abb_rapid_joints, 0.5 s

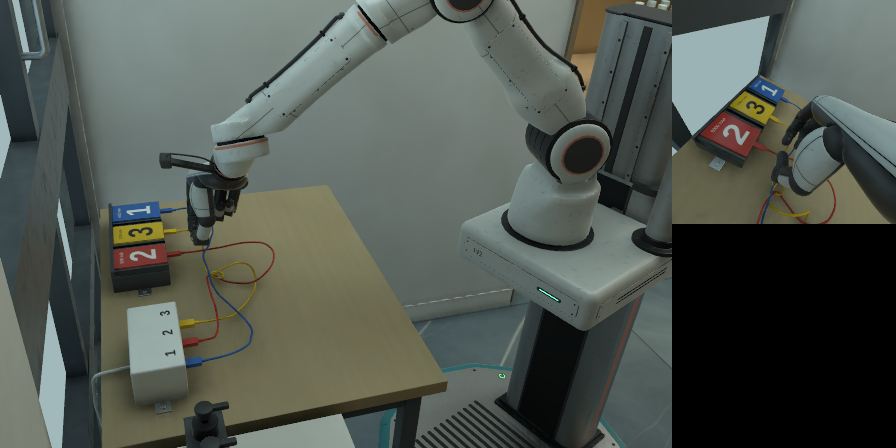R joints 30 36 97 -64 49 109, 579 -427 74, 21 -3 -98, -35 -94 -5, 4, tips 25 48 155, 26 85 157, 9 62 105, -14 57 94, -30 56 84. Torso joints 526. Base. Camera 1055 572 773, -55 -66 -52, -78 62 4
MoveAbsJ [30.3,35.9,96.6,-64.4,49.4,109.2], vmax, fine, tool0;
g_MoveTo 3.7;
Set_thumb [24.7,48.2,154.5];
Set_index [25.6,84.7,156.9];
Set_middle [9.0,61.8,105.2];
Set_ring [-13.9,57.3,94.0];
Set_little [-30.0,55.8,84.3];
Set_torso [526.0];
Set_base [0.0,0.0,0.0];

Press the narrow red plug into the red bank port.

MoveAbsJ [30.2,41.3,92.7,-65.4,48.3,111.4], vmax, fine, tool0;
g_MoveTo 3.5;
Set_thumb [24.7,47.8,155.3];
Set_index [25.2,85.1,156.6];
Set_middle [8.8,61.5,105.5];
Set_ring [-14.2,57.5,94.2];
Set_little [-29.7,55.9,84.2];
Set_base [0.2,-0.1,0.0];
